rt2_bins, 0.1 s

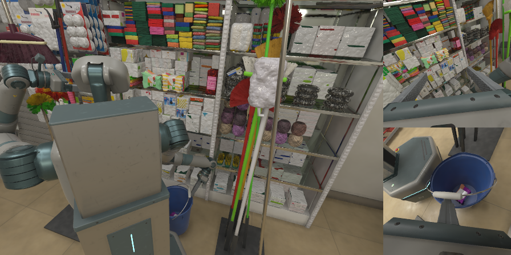R 276 -462 328, -11 61 -78, 84 -36 -40, 0. L 426 15 1118, 31 -92 -22, -94 -28 -18, 128. Camera -538 21 1347, 78 -43 -46, -47 -88 4

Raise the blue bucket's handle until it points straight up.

0 132 137 134 127 130 129 255 128 128 128 128 128 128 0
